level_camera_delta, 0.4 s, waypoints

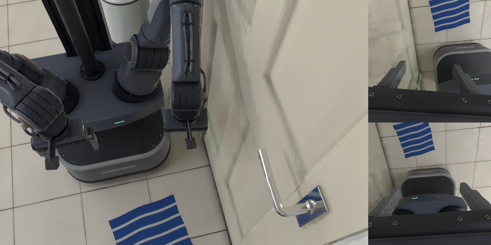R -283 872 336, 0 100 0, -98 0 -22, 110. L 4 966 418, 0 100 0, -100 0 -5, 86. Camera 1645, 0 90 43, 100 0 0

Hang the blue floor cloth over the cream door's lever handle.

R433501485500500500500 L466598470499526500473
